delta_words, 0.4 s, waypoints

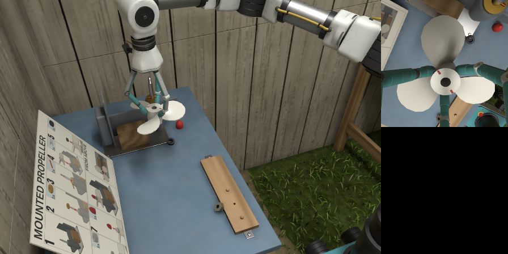R -136 592 757, -1 100 0, 96 1 28, 37, tips 0 -23 198, 21 13 199, -23 14 199. Base. Camera 1583, -3 66 75, 100 5 0

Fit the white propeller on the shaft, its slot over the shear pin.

R left 18 up 84 away 107 ccw 28 close 15t500527491i462480484m539477483 B500500500
